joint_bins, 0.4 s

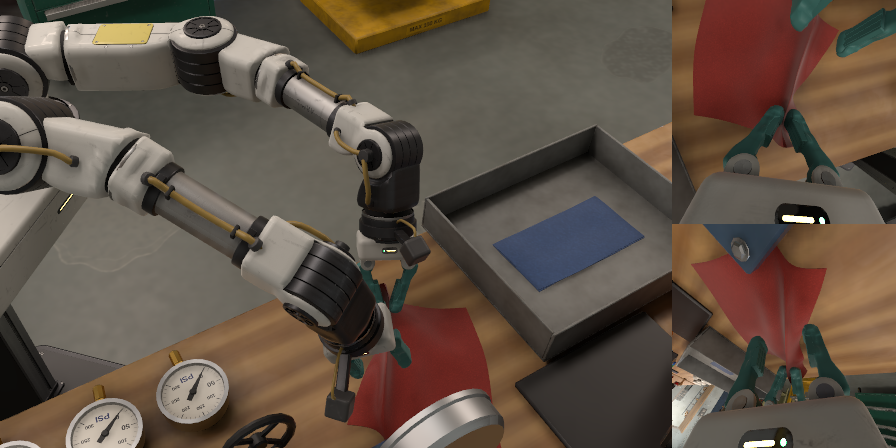R joints -31 59 -45 63 -121 -59 52, 645 -63 66, 28 23 -93, -89 -29 -34, 41. L joints 25 88 91 56 111 -69 -44, 636 31 52, 15 -47 -87, -95 -30 0, 2. Torso joints 634. Camera 710 -485 757, -18 65 -73, 96 26 0

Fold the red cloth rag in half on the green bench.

128 128 128 128 128 128 128 144 128 128 128 128 128 128 128 0 128
